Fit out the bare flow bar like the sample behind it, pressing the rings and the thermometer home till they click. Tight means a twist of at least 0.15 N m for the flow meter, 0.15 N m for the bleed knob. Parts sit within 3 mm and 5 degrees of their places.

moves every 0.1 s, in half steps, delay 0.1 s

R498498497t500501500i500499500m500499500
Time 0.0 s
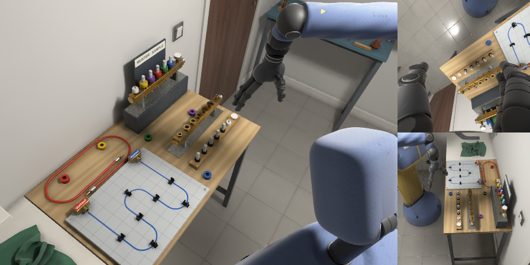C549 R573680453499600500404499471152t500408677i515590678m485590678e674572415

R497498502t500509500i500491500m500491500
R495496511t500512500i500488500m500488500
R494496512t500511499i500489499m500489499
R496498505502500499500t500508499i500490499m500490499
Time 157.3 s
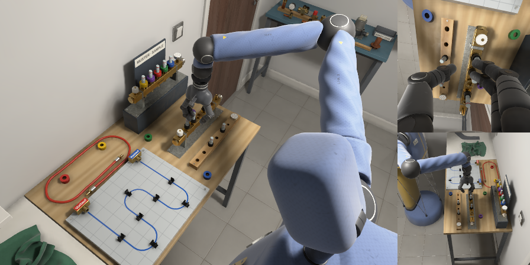C549 R519731475500600500408500539032t500472676i515527678m485526677e621615466

R530504490498406501500e528500494
R530504490498408501500e528500494
R530504490500410500500e525508497
R527506490500410500500e526516498
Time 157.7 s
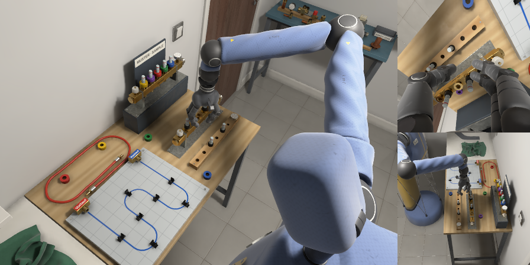C549 R526733473500600500405500470032t500472676i515527678m485526677e627614464

R527508490499410498500
R527508490500408500500
R526512491500408500500e522506496
R526516491500408500500e519502496
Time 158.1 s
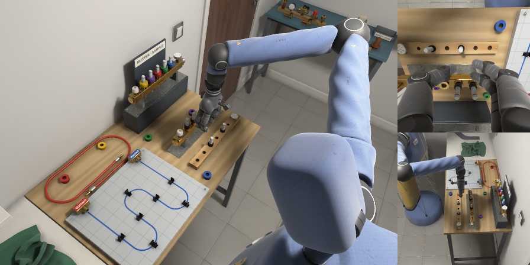C549 R532735472500600500445500416032t500472676i515527678m485526677e633616464

R521518492500408500500e515504497
R517520493500408500500e512508499
R515524494500410500500e510510500
R513532493500434500500e505518504
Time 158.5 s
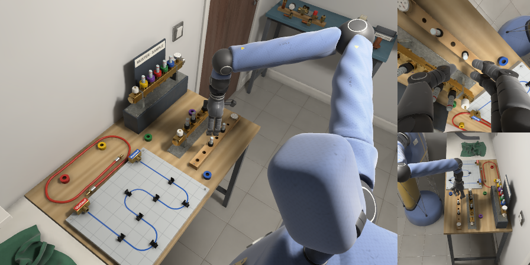C549 R536739471500600500503500400032t500472676i515527678m485526677e636616463

R508538494500462500500e506534508
R505536496500484500500
R502528496
R499514496
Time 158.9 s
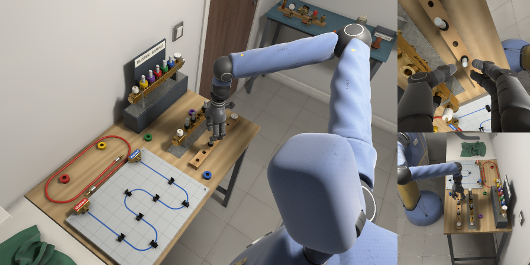C549 R538748470500600500537500407032t500472676i515527678m485526677e637621464

hold
hold
hold
R500510497e506526505
R500524497e509542509
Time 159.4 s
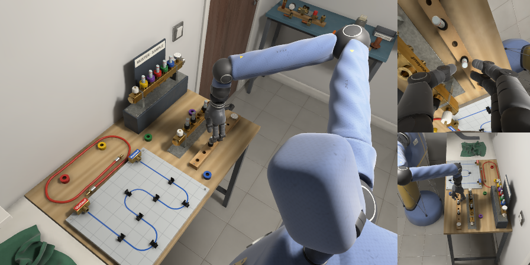C549 R538750470500600500537500407032t500472676i515527678m485526677e637622464

R502536496e501542509
R500538497
R499536498
R500530497
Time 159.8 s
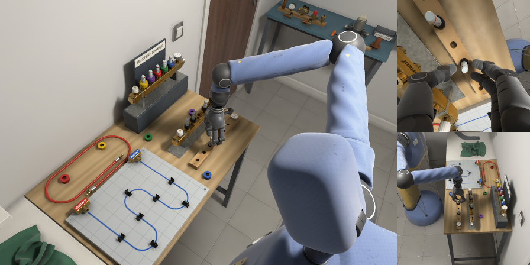C549 R538757470500600500537500407032t500472676i515527678m485526677e636629466

R499522496
R500516497e502522503
R500508497e507522503
hold
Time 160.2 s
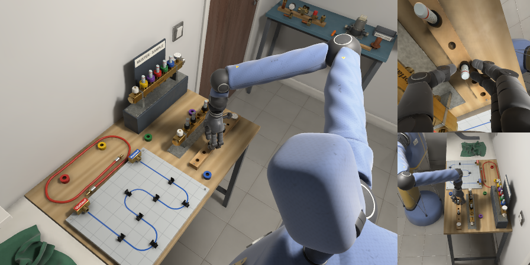C549 R538763470500600500537500407032t500472676i515527678m485526677e635633467

hold
hold
hold
R499496498t500503500i500496500m500497500
R500496500500502500500t500504500i500495500
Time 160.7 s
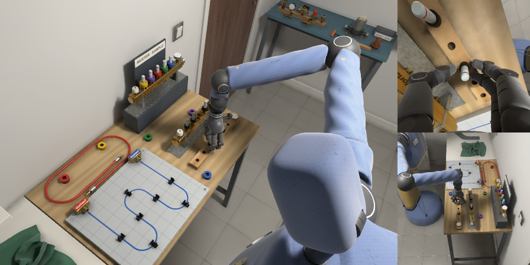C549 R538764470500600500537500407032t500472676i515527678m485526677e636634467

Rm500496500
R500498497500498500500t500504500i500495500m500496500
Rt500504500i500495500
R499496496500498500500t500504500i500495500m500496500
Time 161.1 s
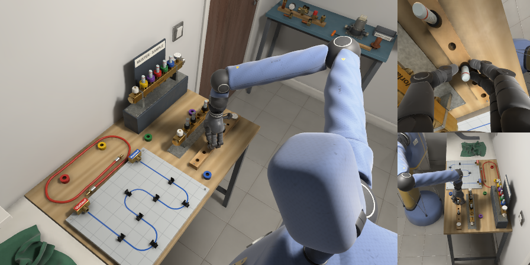C549 R538764471500600500537500407022t500477676i515521678m485522677e636634467

R499496496500498500500t500504500i500495500
R499496498500498500500t500499501i500499500m500496501
Rm500496501
Rt500504499i500496499m500498500
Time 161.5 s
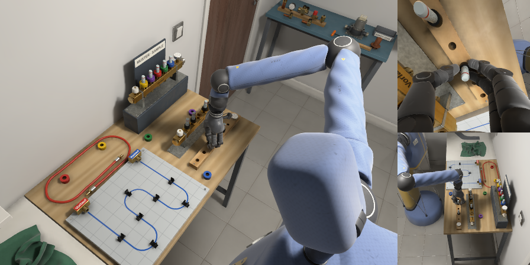C549 R538764471500600500538500408018t500479677i515519679m485519678e636634467

R500498497t500514495i500489497m500493497
Rt500518492i500486494m500488494
hold
Rt500517493i500485494m500488495
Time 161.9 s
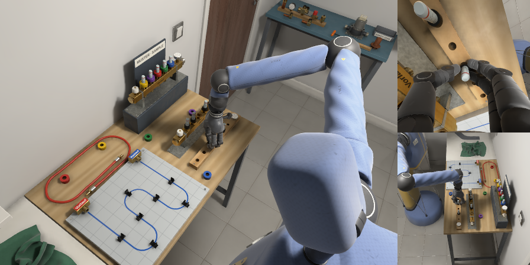C549 R538764471500600500538500408013t500481676i515517678m485517678e636634467

R499488496t500516494i500486495
R499474496
R499460498
R499446498
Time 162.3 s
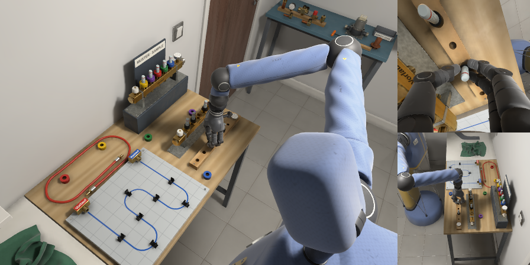C549 R538762470500600500538500408013t500481676i515517678m485517677e637633467

R498434501e511472492
R495422506t500518493i500485495m500487496
R487418519502482499500t500520492i500483494m500486495
R479420532500452500500t500522490i500481493m500484494
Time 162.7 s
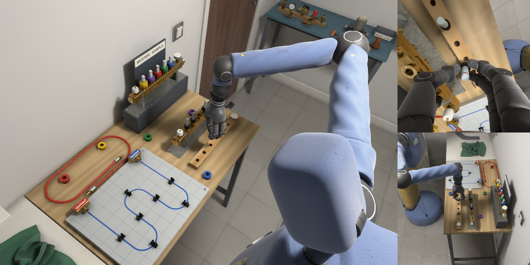C549 R537746472500600500540500408013t500481676i515517678m485517678e639628465

R472430543499430498500t500523490i500480492m500483493e476462498
R471446548500422497500e463462500
R466460552502420499500t500523489e461468501
R466470555500420500500e460476502
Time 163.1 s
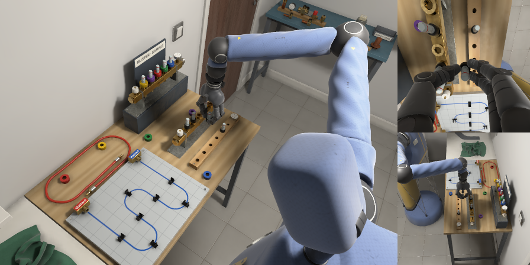C549 R531733482500600500580500440012t500482676i515517678m485517678e634619464

R467480553500422500500e456482505
R471488548501432502500e461486504
R475492540501446502500
R482494530503468500500
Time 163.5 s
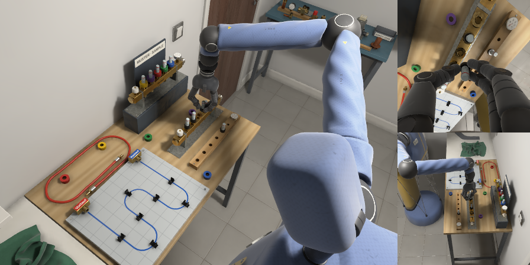C549 R524730494500600499600500490012t500482676i515517678m485517678e625614465

R487494519503486500500
R493496510t500520491i500482493m500485494
Rt500516493i500485494m500488495
hold
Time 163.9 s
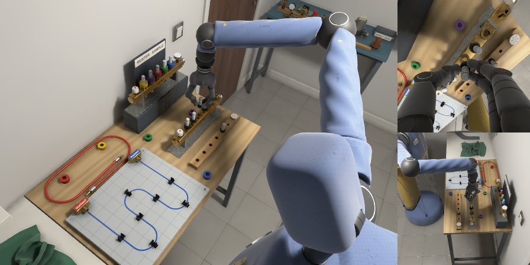C549 R522729498500600500600500501013t500482676i515517678m485517678e621613465

hold
R501504494501500502500m500489496
R503514493502500503500
R503528493
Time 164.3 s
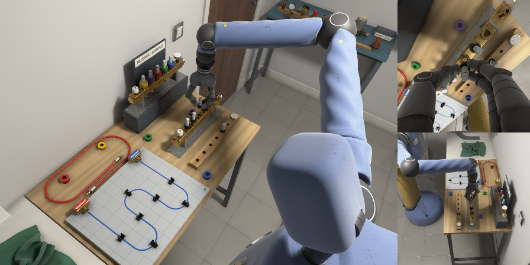C549 R522730498499600501600501501013t500481676i515517678m485517678e621613465

R500534497
R499532498
R499524496
R499518496
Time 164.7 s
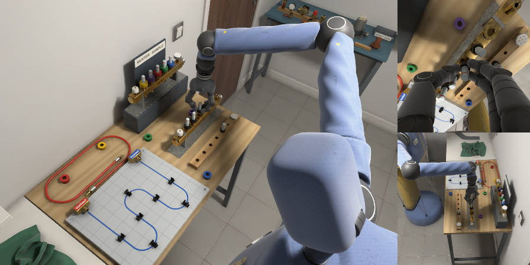C549 R522737498499600501600501501013t500481676i515517678m485517678e622617466

R500512497501500502500
R500510497
R500508497
R500506497499500498500
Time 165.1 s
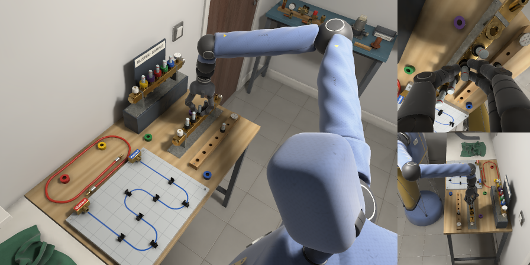C549 R522741498498600501600502501013t500481676i515517678m485517678e622619467

R498502497498500497500
R498500497498500497500t500517493i500484494m500488496
R499500496t500519492i500482493m500486495
Rt500521490i500480491m500484493
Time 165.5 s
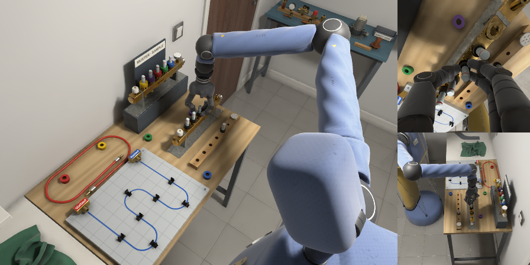C549 R522742498500600500600500501013t500482676i515517678m485517678e620620467

Rt500522489i500479491m500483493
R499500496500504500500
R499500496500522500500t500522490e494504502
R500500497500544500500
R499498498502568499500
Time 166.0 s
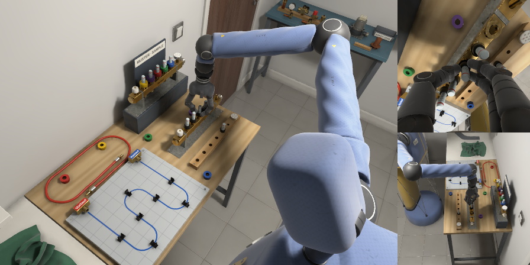C549 R522742498500600500600500494012t500482676i515517678m485517678e620620467

R499498498502584499500
R499498498500590500500e501518504
R502498499500592500500
R502498499500592500500
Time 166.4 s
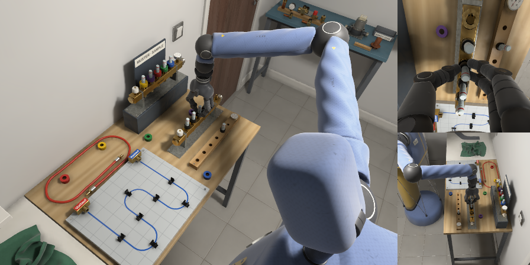C549 R522742499500600500580500440012t500482676i515517678m485517678e620623468

R500498497500584500500
R500498497500552500500e500510503
R499498498500520500500
R498498497
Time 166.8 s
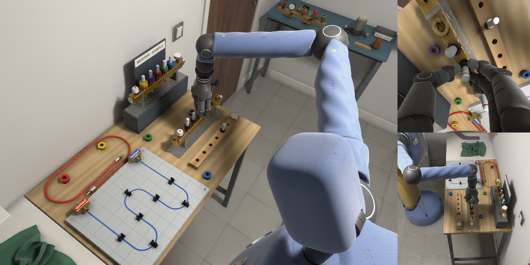C549 R522742499500600500536500407012t500482676i515517678m485517678e622626468

Rt500520492i500481492m500485495
Rt500516494i500485494m500488496
R499496496t500506498i500495498m500496499
R500496497502498499500t500499500i500501500m500501500
R500496497t500498500i500502500m500502500
R500492497500496500500t500498500i500502500m500502500
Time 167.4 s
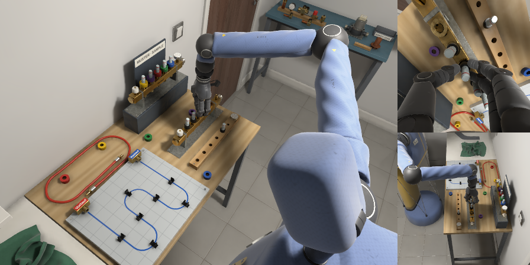C549 R522742499500600500534500406015t500481676i515518678m485518678e621625468

R500482497500494500500
R499470496500490500500t500499499m500501499
R499460496500474500500i500502500
R499458496500454500500t500499500m500501500
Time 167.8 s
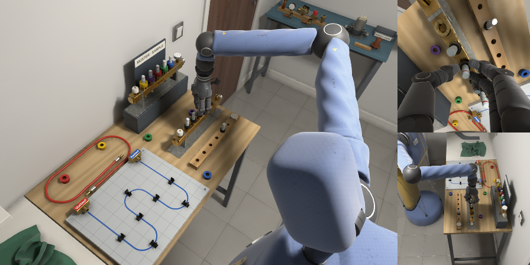C549 R522739499500600500539500408018t500479676i515520678m485520678e622624468

R498470497500430500500e494478495
R496486498500414500500t500499501e488480497
R495492496500408500500e489486498
R498496494499406498500m500501500e489488498
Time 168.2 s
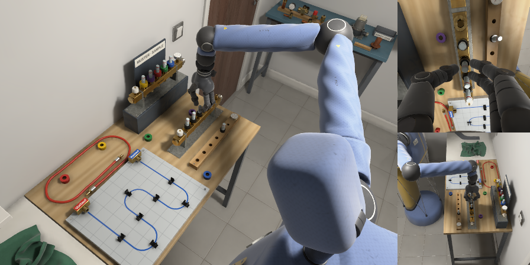C549 R522733499500600500578500437021t500478676i515522678m485521678e622619467

R500496493500404500500
R499496496500404500500
R501496494500406500500e492484496
R500498493500406500500
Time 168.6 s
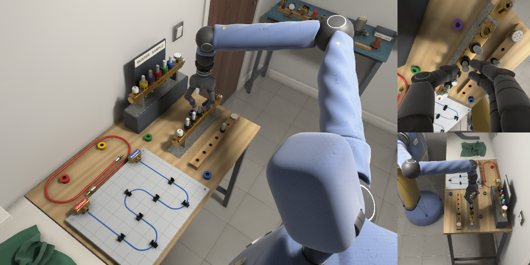C549 R522733498500600500600500504022t500477677i515522678m485522678e620616466

R500494493498404501500
R503496493499404498500e492484496
R504500495500406500500
R502502496500406500500
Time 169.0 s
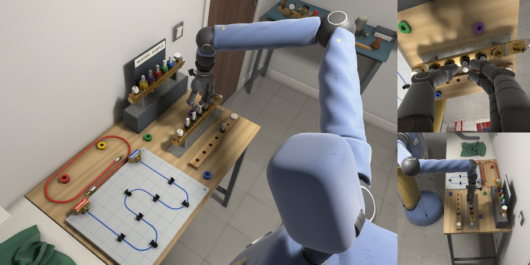C549 R522733498500600500572500569022t500477677i515522678m485522678e619611465

R505502496500424500500e493490497
R500500497500460500500
hold
hold
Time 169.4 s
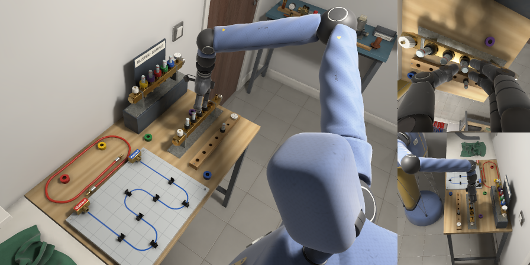C549 R522734497500600500528500596022t500477677i515522678m485522678e618608464

hold
R499496496500502500500t500505500i500494500m500495500
Re505520506
R499496496500502500500t500505500i500494500e507528510
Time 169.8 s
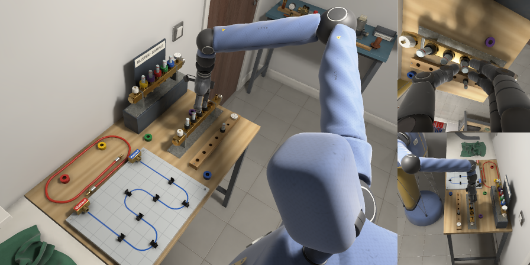C549 R522734497500600500528500596017t500480677i515519678m485520678e618608464

R500498497500504500500t500505500i500494500m500495500e506526508
R500498497500504500500t500505500i500494500m500495500e504516505
R500496497500504500500t500505500i500494500m500495500
R499494498500504500500t500500499i500494500m500495500
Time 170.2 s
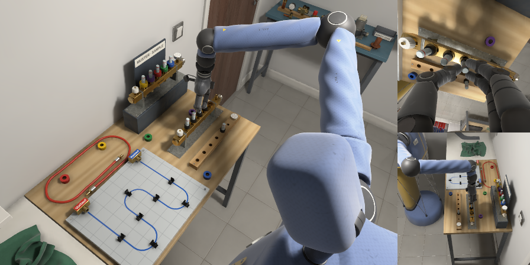C549 R522734497500600500530500595006t500485677i515513679m485514678e620612465

R498496497500508500500t500500499m500495500
R499498496500514500500t500505498i500497498m500498499
R499498496500522500500t500511497i500495497m500495497
R498498497500544500500t500514495i500492496m500492496
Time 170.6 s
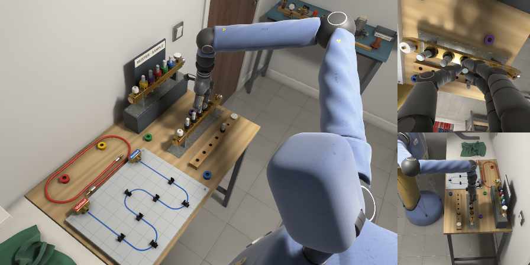C549 R522734497500600500538500592003t500486676i515509679m485512678e620613465

R498496497502568499500t500510496i500493497m500493497
R497496500502586499500t500511495i500492496m500493497e499518506
R496496501501594502500t500512494i500490495m500491496
R497496500501594502500t500513494e501514504
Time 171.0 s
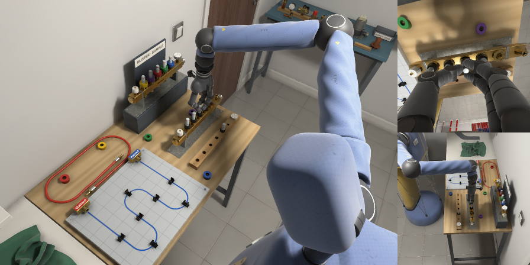C549 R522734498500600500580500560000t500488676i515509678m485512678e620615466

R498496501502590499500e492504503
R497496500502590499500
R497496500500594500500e501516504
R498496501501596502500
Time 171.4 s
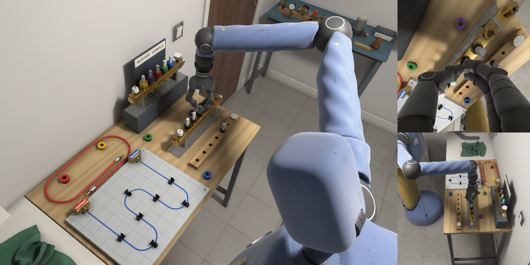C549 R521734498500600500600500504000t500488676i515509678m485512677e620618467

R500496500502598499500
R500496500500598500500
R500496500500598500500e504520505
R502496499503598500500
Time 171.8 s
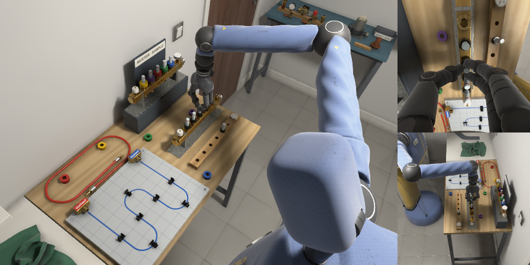C549 R522734499500600500570500429000t500489676i515509678m485512677e621622468

R502496499503598500500e505518504
R500496497500598500500
R500496497500598500500
R500496497500596500500e502516503
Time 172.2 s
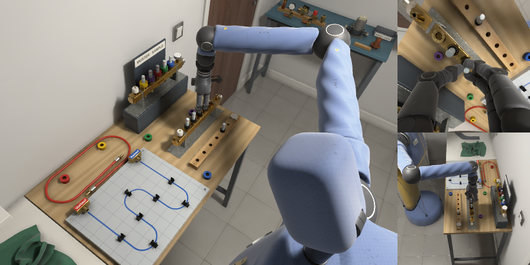C549 R523734500500600500503500400000t500489676i515509678m485512677e623625468

R500496497501594502500
R499496496503594500500
R499496496502594499500e504512502
R499496496500594500500
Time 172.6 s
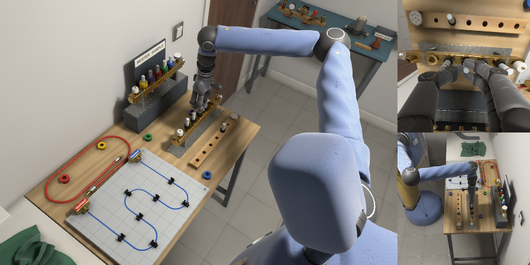C549 R524734499500600500444500417000t500489676i515509678m485511677e624628469

R499496496500594500500
R499496496501594502500e504514502
R496496495503594500500
R498496497502592499500e496500501
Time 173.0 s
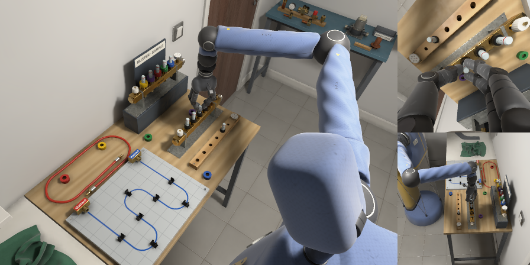C549 R524734499500600500402500482000t500489676i515509677m485511677e625630469

R498496497500592500500
R498496497501590502500e503504500
R498496497501590502500e500486497
R498496497502592499500
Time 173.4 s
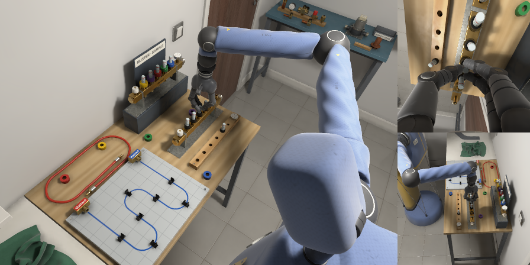C549 R524735498500600500412500548000t500488676i515509677m485511677e626631469

R498496497502594499500e496502501
R496496498501594502500
R498496497501594502500
R498496497500580500500e497508502
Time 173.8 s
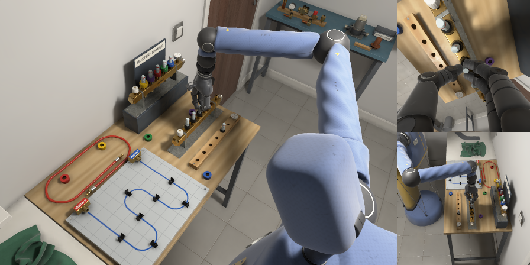C549 R523735497500600500457500590000t500488676i515508677m485511677e625630469

R499496498502544499500
hold
hold
R499496498500498500500
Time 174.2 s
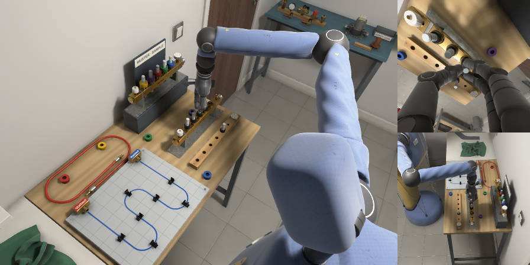C549 R523735497500600500493500600000t500488676i515509677m485511677e625630469

R499494498500494500500t500509496i500494497m500495498e497494500
R499494498500486500500t500501499i500502500m500501500e494490499
R500496497500472500500t500494501i500509501m500507501
R502496499500444500500t500492501i500510501m500508501
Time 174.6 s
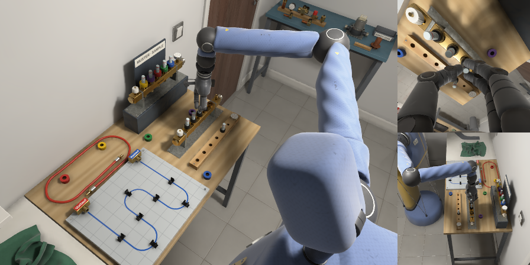C549 R523735497500600500486500599001t500487676i515510677m485511677e624629469

R503494500500416500500t500492501i500510501m500509501e499490498
R502496499500406500500t500496500
R502496499500404500500t500499500i500501500m500501500e499492498
R502498499500404500500t500501500
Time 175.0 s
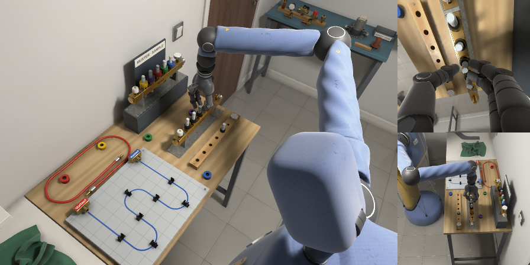C549 R523734498500600500431500573018t500479677i515520678m485520678e625627468

R502496499500406500500e496488498
R500496500500406500500i500499500m500499500
R501496502500404500500e493486497
R500496500500404500500
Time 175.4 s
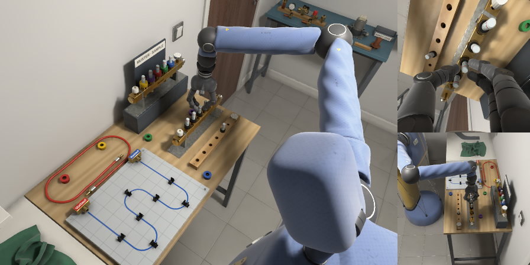C549 R523734498500600500400500509016t500480677i515519678m485519678e624624468

R500496500500406500500
R500498500499406498500e492490499
R498496501500406500500
R496494501500404500500e489484498
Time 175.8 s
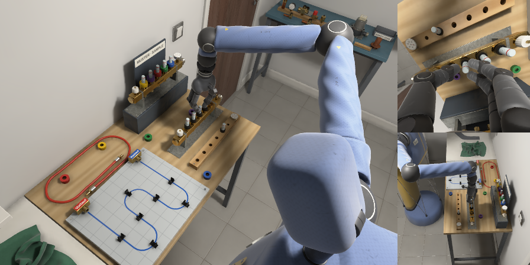C549 R523735499500600500419500442016t500480677i515519678m485519678e623621467

R499496498500404500500
R496496498500404500500e489486498
R496498498500406500500
R496496498500406500500e488484497
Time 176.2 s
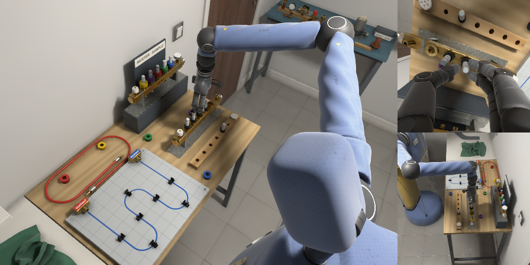C549 R523734499500600500478500402016t500480677i515519678m485519678e621617466

R498496497500404500500
R496494495500404500500
R496496495500402500500e485482496
R496498495500402500500
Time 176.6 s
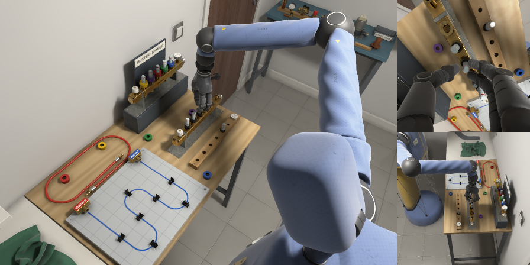C549 R522734499500600500548500412016t500480677i515519678m485519678e619613465

R496496495500400500500
R498496494500400500500e486482495
R500496493500400500500
R500496493500402500500e488480494
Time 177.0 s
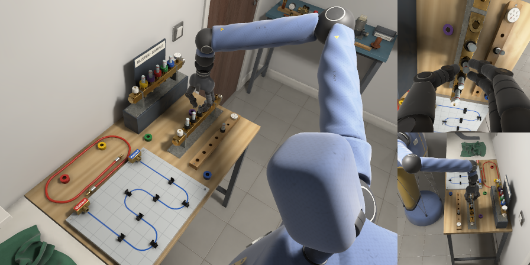C549 R521735499500600500595500469016t500480677i515519678m485519678e617608464

R501496494500402500500
R501496494500400500500
R501496494498400501500e487478492
R503496493498402501500
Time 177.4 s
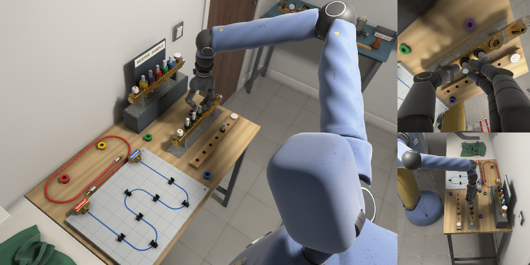C549 R522734498500600500590500543016t500480677i515519678m485519678e615603462

R503496493500402500500
R502496496500404500500
R502496496500420500500e492496499
R502496496500456500500
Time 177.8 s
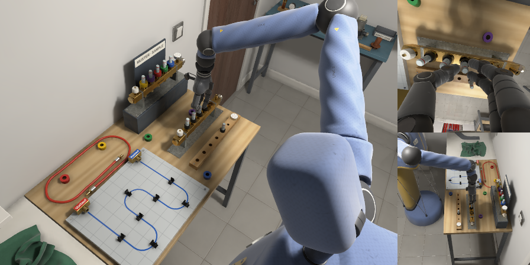C549 R522734498500600500539500592016t500480677i515519678m485519678e612597460

hold
hold
Rt500503500i500497500m500498500e500516507
R500496497500504500500t500506500i500495500m500495500e504522509
